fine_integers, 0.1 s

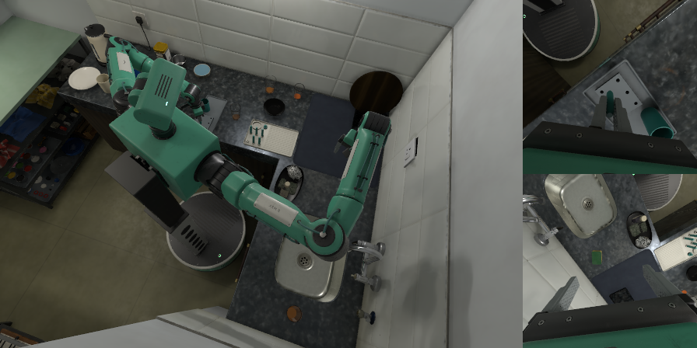R 427 -545 1363, 0 0 -100, 0 100 0, 110. L 385 278 946, 1 -1 -100, 47 88 -1, 12. Base. Camera -169 -551 2223, 35 23 -91, 62 -79 4
42656,-54548,136310,-16,-31409,1,11000,38469,27802,94616,7515,30406,-127,1190,0,0,0

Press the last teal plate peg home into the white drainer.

42764,-54607,136247,-17,-31389,-23,11000,40275,23029,95150,7521,30422,-132,0,-4,-13,0
